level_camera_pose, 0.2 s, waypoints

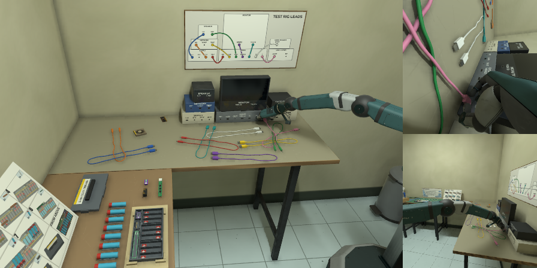R 397 790 1517, 10 74 67, -99 4 10, 10, tips 17 29 106, 17 65 108, 6 43 74. Base. Camera 1633, 1 51 86, 100 -2 0
R599698629510574567401504510010t500500500i500500500m500500500 B500500500

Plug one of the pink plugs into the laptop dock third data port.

R600699626
